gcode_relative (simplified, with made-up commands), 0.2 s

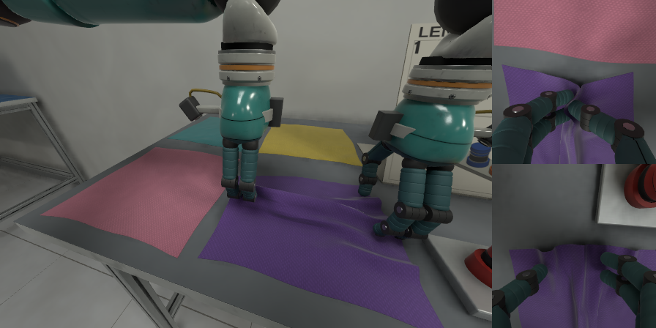R 419 -91 28, -2 0 -100, -98 -18 2, 61, tips 0 -40 146, 12 39 147, -12 38 147. L 379 99 40, -2 0 -100, 99 11 -2, 0, tips 0 2 141, 12 -9 146, -12 -9 145. Base. Head 20 32. Camera 189 31 208, 80 29 -53, 34 -94 0

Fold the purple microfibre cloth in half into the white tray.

T1 G91 G1 X0.0 Y-0.1 Z-5.2 A0.0 B0.0 C0.0 S61.4
